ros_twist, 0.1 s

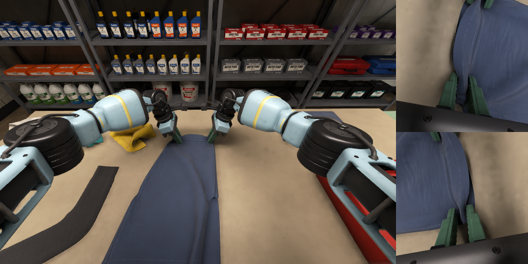R 630 -54 839, -8 35 -93, 100 2 -7, 16. L 627 82 838, -7 -36 -93, -100 -1 8, 17. Base. Head 0 46. Camera 180 0 1343, 70 0 -72, 0 -100 0

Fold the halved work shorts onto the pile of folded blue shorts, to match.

right_twist: {linear: {x: -0.012, y: 0.003, z: -0.007}, angular: {x: -0.04, y: 0.00, z: 0.00}}
right_gripper: {position: 0.010}
left_twist: {linear: {x: -0.013, y: -0.003, z: -0.006}, angular: {x: -0.03, y: 0.00, z: -0.01}}
left_gripper: {position: 0.010}
cmd_vel: {linear: {x: 0.000, y: 0.000}, angular: {z: 0.00}}
head: {pan: 0.00, tilt: 0.00}
